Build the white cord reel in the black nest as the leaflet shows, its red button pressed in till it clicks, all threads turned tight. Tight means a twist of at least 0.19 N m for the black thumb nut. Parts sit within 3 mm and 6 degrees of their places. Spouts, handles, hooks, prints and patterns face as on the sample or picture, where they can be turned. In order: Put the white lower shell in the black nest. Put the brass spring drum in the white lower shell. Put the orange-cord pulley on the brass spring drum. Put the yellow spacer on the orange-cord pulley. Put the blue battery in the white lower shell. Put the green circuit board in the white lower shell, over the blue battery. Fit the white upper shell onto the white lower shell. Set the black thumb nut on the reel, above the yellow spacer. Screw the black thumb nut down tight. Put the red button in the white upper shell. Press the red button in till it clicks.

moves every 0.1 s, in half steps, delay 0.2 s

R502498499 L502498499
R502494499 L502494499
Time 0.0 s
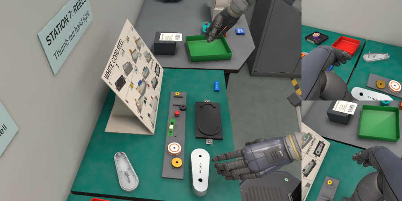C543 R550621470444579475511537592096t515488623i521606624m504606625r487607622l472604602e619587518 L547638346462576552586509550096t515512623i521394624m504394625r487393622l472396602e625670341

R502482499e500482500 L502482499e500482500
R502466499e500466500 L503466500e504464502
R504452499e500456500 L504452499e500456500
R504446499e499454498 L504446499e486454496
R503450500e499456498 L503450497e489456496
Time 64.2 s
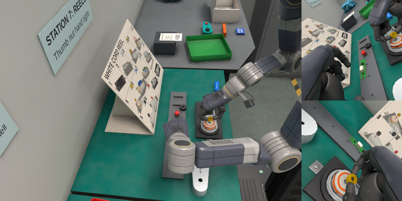C543 R548681414496600501400496493007t517531607i518561608m506544567r490542559l478540554e635650466 L515665381500594535500535406041t515491617i515415618m506456574r490460566l479461560e582647352

R501508502
R501504502
hold
hold
hold
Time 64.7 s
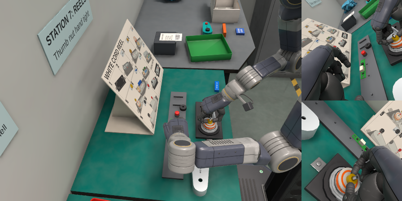C543 R548685414497600501400497493007t517531607i518561608m506544567r490542559l478540554e636650465 L515665381500594535500535406041t515491617i515415618m506456574r490460566l479461560e582647352

Rt500501500i500498499
Rt500500499i500499500
Rt500498500i500501500
Rt500497500i500503500
Rt500496500i500504499
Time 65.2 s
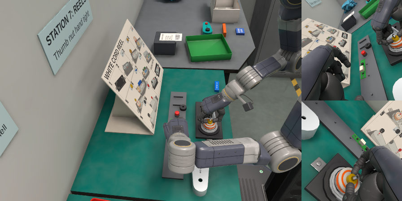C543 R548685414497600501400497493007t517531607i518562608m506544567r490542559l478540554e636650465 L515665381500594535500535406041t515491617i515415618m506456574r490460566l479461560e582647352

Rt500496500i500504500
Rt500499500m500499503r500499503l500500502
Ri499502500m500499505r500498503l500500503
Rm500500506r500498504
Rm500500504r500499503
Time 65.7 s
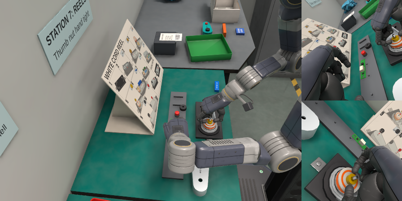C543 R548685414497600501400497493014t517526607i518567608m506544568r490541561l478540555e636650465 L515665381500594535500535406041t515491617i515415618m506456574r490460566l479461560e582647352

Rl500500502
Rm500500501r500500502
Ri500499500m500500501
R503498500r500501502l501499502
R503494500
R501486502r500500501
R501476502
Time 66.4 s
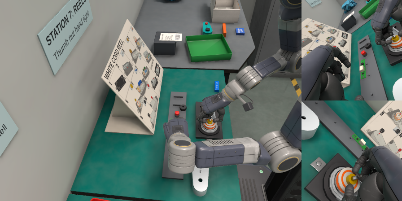C543 R548685414497600501400497493013t517527607i517567608m506543574r490540565l478540559e636650465 L515665381500594535500535406041t515491617i515415618m506456574r490460566l479461560e582647352

R506466508
R510460518500502500500
R513462535499504498500t500497500i500502500
R519464552499506498500
R523472569499508498500t500498500
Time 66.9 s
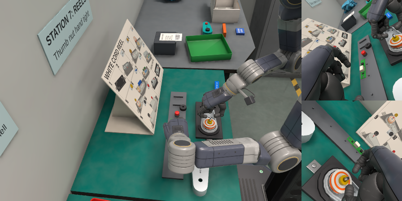C543 R549678416497600501400497494013t517527607i517567608m506543574r490540566l479539560e636650465 L515665381500594535500535406041t515491617i515415618m506456574r490460566l479461560e582647352

R530480584500510497500
R533488594500510497500
R533492597500512497500
R533496597502512499500
R533500597502512499500
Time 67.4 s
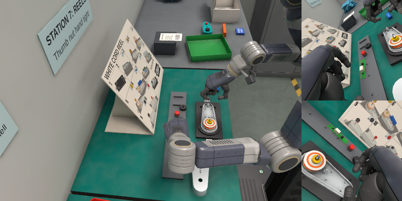C543 R555671436499600500400499501017t517525607i517569608m506543574r490540566l479539560e653643461 L515665381500594535500535406041t515491617i515415618m506456574r490460566l479461560e582647352

R533504597500512500500
R533506597500512500500
R533510594502510499500
R531514586502510499500
R525520572500508500500
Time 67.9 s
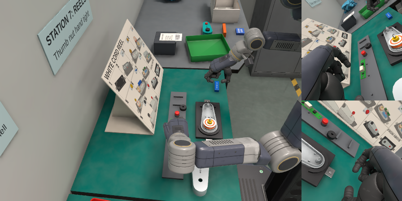C543 R563671459500600499401500512017t517525607i517569608m506543574r490540566l479539560e667633456 L515665381500594535500535406041t515491617i515415618m506456574r490460566l479461560e582647352

R520528556501506502500
R515534537501506502500
R508540519
R505540509
R503534503
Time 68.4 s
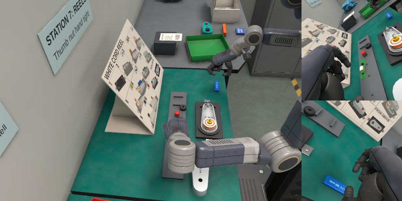C543 R570678480500600500402500519017t517524607i517569608m506543574r490540566l479539560e670629455 L515665381500594535500535406041t515491617i515415618m506456574r490460566l479461560e582647352

R503524500
R502514499
R502508499
hold
hold
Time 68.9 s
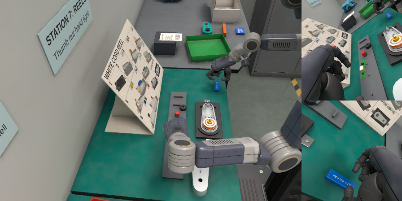C543 R570686481500600500402500520017t517524607i517569608m506543574r490540566l479539560e670629455 L515665381500594535500535406041t515491617i515415618m506456574r490460566l479461560e582647352

hold
R502506499
R500514497
R500522497
R500528497
R500526497
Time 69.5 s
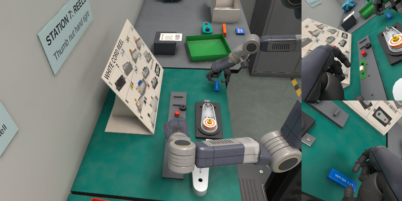C543 R570688480500600500402500520017t517524607i517569608m506543574r490540566l479539560e670630455 L515665381500594535500535406041t515491617i515415618m506456574r490460566l479461560e582647352

R502522499
R502512499
R502506499
hold
hold
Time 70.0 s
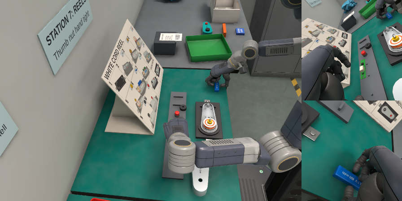C543 R569694480500600500402500520017t517524607i517569608m506543574r490540566l479539560e669630455 L515665381500594535500535406041t515491617i515415618m506456574r490460566l479461560e582647352

Rt500504500i500495500
Rt500505500
Ri500495500
Rt500503500i501495500
Ri501495500
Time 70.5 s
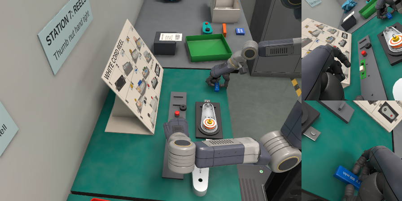C543 R569695480500600500402500520011t517528607i517565608m506543574r490540566l479539560e669631455 L515665381500594535500535406041t515491617i515415618m506456574r490460566l479461560e582647352

Rt500498499i500499499
Rt500500498i500498498m500500498r500500498l500500498
Rm500500497r500500497
Rt501503499i501497499m500500497l500500497
Rm500500497r500500497
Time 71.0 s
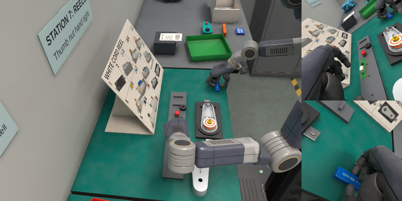C543 R569695480500600500402500520010t517528606i518562608m506543573r490540565l479539559e669631455 L515665381500594535500535406041t515491617i515415618m506456574r490460566l479461560e582647352

Rm500500497r500500497l500500498
Ri500496499m500500497r500500497l500501498
Rm500500497r500501498l500501498
Rm500501498l500501498
R503498500
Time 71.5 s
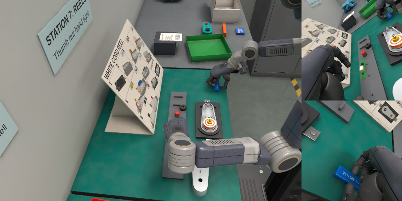C543 R569695480500600500402500520008t518530606i518562608m506543569r491540561l479540556e669631455 L515665381500594535500535406041t515491617i515415618m506456574r490460566l479461560e582647352

R503494500r499501499
R501488502
R501480502
R502468499
R500456497500498500500
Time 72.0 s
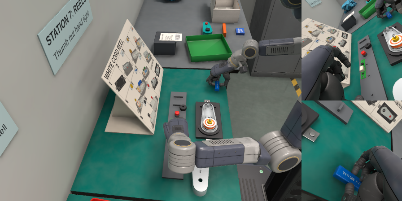C543 R569693480500600500402500520008t518530606i518562608m506544567r490541559l478541554e669630455 L515665381500594535500535406041t515491617i515415618m506456574r490460566l479461560e582647352

R497448490500494500500
R489448480500490500500
R479454465499484498500
R468464448500476500500
R456476433500466500500
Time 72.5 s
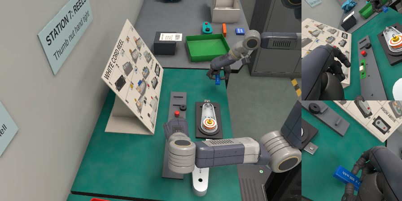C543 R568682478500600500401500516008t518530606i518562608m506544567r490541559l478541554e669630456 L515665381500594535500535406041t515491617i515415618m506456574r490460566l479461560e582647352

R448486421500460500500
R446492415500458500500
R448492414500456500500
R453492420498454501500
R457494429500450503500
